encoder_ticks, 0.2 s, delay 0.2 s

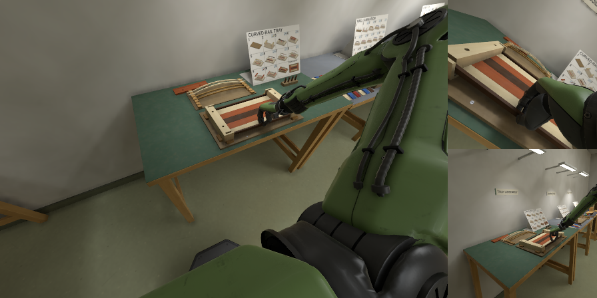R joints -47 127 97 -5 124, 552 -417 44, 8 -2 -100, 99 7 8, 3, tips 15 37 124, 23 55 125, 6 55 125, -10 38 59. Torso joints 640. Base. Head -23 52. Camera 120 -30 529, 57 -24 -78, -39 -92 0
1511,3499,3150,1993,3456,3,15,37,124,23,55,125,6,55,125,-10,38,59,640,0,0,2048,1788,2634

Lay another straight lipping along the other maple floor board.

1511,3498,3152,1992,3456,6,14,35,124,23,57,125,6,57,126,-10,38,59,640,0,0,2048,1788,2634
